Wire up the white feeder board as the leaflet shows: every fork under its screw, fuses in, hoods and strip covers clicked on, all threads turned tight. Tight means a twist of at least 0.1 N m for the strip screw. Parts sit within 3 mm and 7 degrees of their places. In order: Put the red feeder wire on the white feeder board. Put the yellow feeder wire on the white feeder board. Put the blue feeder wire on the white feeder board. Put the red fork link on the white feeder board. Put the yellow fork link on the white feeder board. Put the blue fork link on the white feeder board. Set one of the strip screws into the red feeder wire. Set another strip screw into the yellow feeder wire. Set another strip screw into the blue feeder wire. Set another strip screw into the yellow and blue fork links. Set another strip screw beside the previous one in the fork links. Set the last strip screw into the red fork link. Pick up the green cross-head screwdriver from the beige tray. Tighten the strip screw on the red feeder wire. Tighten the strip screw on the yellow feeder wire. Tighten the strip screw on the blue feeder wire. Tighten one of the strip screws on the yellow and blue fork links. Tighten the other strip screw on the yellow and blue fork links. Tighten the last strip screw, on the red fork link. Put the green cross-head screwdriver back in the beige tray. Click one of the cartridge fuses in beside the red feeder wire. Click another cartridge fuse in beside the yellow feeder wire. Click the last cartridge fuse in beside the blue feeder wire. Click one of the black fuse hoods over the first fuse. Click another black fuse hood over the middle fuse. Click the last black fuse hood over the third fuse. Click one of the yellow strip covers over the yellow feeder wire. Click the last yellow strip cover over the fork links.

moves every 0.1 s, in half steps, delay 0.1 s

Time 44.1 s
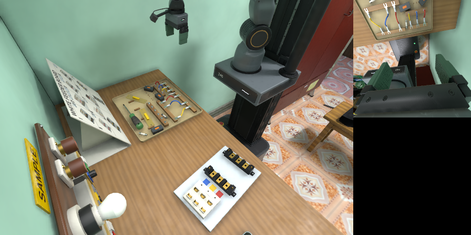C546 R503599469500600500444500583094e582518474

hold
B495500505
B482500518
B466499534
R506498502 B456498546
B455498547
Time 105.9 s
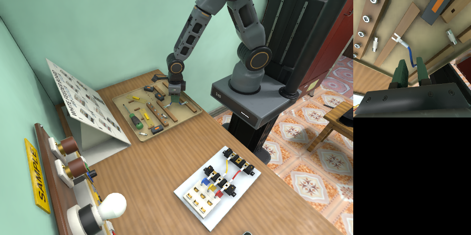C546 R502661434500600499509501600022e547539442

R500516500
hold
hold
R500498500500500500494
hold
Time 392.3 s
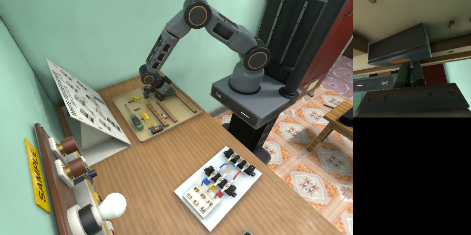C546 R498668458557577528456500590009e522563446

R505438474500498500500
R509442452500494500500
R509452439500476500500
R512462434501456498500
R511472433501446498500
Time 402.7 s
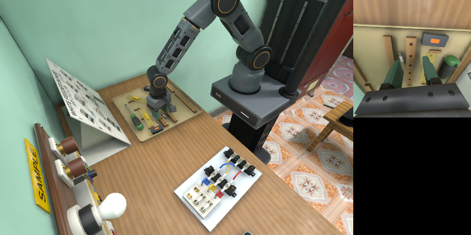C546 R485661409500600499432500427045e538548430

hold
R500500500
hold
R501502498
R501508498
R500516500
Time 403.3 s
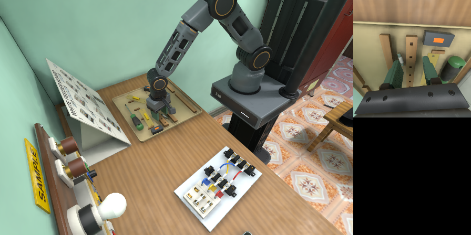C546 R484663410500600500432500427045e536549430

R500520500
R500520500500502500500
R500520500
R500518500
R503512502
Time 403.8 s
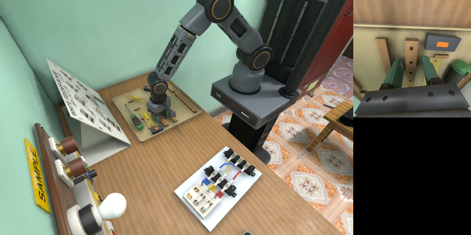C546 R484668410500600500431500427045e534552429

R505506506
R505506506
R503504502
R502492501500500500500
R500480500
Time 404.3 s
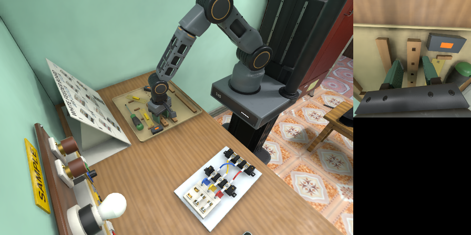C546 R485669410500600500431500427045e534552429

R500470500
R500472500
R500482500
hold
hold
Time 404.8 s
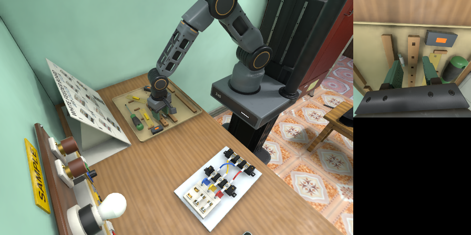C546 R485663410500600500431500427045e537549430

hold
R491506506500498500500
R483514509500496500500
R487520508
R496522502
R500522500
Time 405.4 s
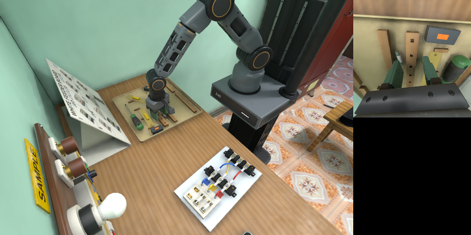C546 R483666412500600500432500426045e534551430

R500520500
R503512502
R508504506
hold
R503502502
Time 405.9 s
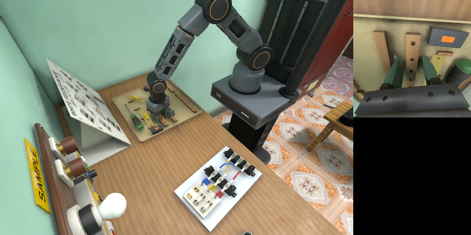C546 R483669412500600500432500426045e533552430

R502492501
R502480501
R500470500
R500470500
R500482500
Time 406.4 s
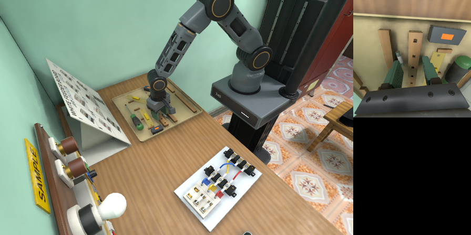C546 R484665413500600500432500426045e535550431

hold
R500500500
hold
R500502500
R501514498
R501528498501502498500
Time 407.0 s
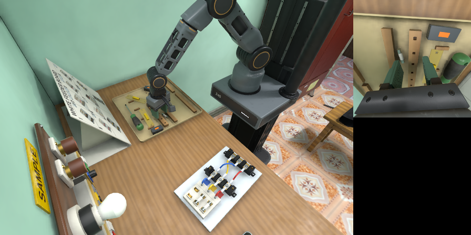C546 R484664413500600500432500426045e536549431

R503532500
R501526498
R498516496
R493504492
hold
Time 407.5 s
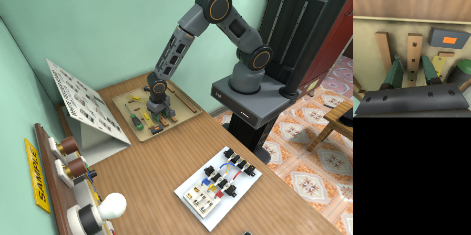C546 R484669412501600501432501427045e533553430

hold
R500492500499500502500
R500478500
R500470500
R500470500
